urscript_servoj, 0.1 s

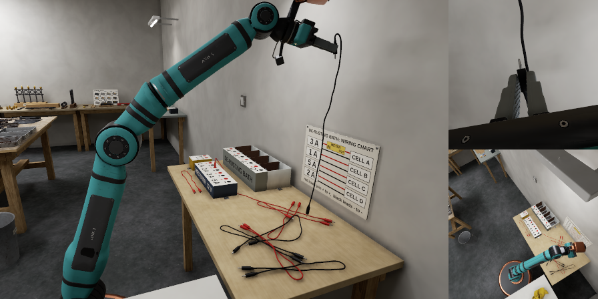R joints 21 13 43 -13 54 11, 807 -327 685, 81 -50 -31, 53 85 0, 11. Camera 76 -890 619, 51 81 -28, 85 -53 1
servoj([0.3643, 0.2232, 0.7432, -0.2264, 0.9347, 0.1948])
rq_move(230)

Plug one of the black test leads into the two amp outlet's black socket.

rq_move(255)
